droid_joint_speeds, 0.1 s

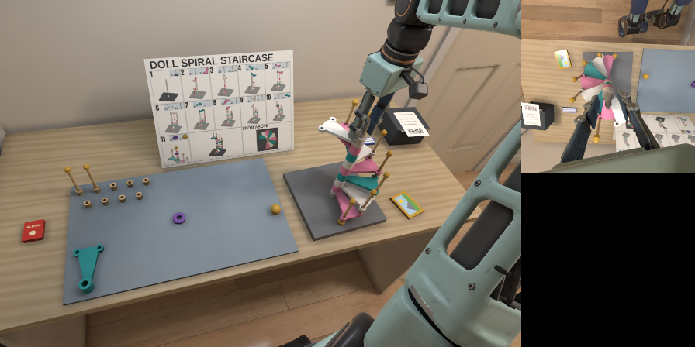R joints 74 37 46 88 -28 67 -28, 420 -364 273, 1 0 -100, -10 100 0, 40. Torso joints 366. Base. Camera 62 152 770, 52 -37 -77, -47 -88 10

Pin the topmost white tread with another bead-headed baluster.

[0.00, -0.22, 0.09, -0.28, 0.19, 0.41, -0.18, 0.78, -0.001, 0.000, 0.000, 0.00]
